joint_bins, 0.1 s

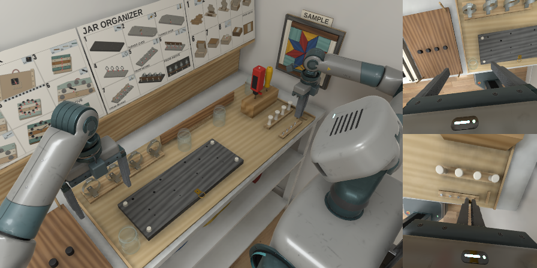R joints 91 90 -87 111 -89 93 -159, 430 -585 76, 0 0 -100, -1 -100 0, 8. L joints 94 49 -64 113 105 -115 68, 516 273 239, 0 0 -100, 0 -100 0, 128. Torso joints 618. Base. Camera 13 413 887, 52 -51 -68, -70 -71 0

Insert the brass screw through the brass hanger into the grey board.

127 123 130 137 129 129 142 0 128 128 128 128 128 128 128 255 128 128 128 128
